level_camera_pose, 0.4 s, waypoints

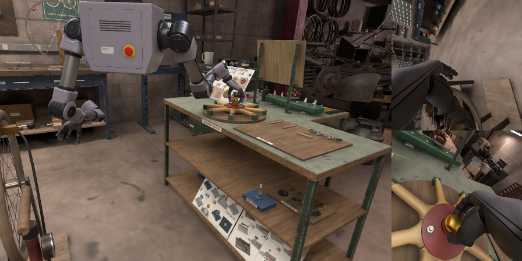R 269 338 1576, 0 100 -1, 99 0 -15, 45, tips 14 17 124, 23 77 125, 5 77 126, -11 41 66, -27 38 59. L -704 565 1337, -9 85 -52, 92 -12 -36, 96, tips 15 12 123, 26 -105 124, 5 -106 125, -16 -106 122, -40 -102 103. Base. Camera 1232, 1 33 94, 100 -4 0
R567584644500600499599500485045t500500500i500500500m500500500r500500500l500500500 L324641584491585448592488464096t500500500i500500500m500500500r500500500l500500500 B500500500

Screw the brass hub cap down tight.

R568584644500600500578500563045i500499500
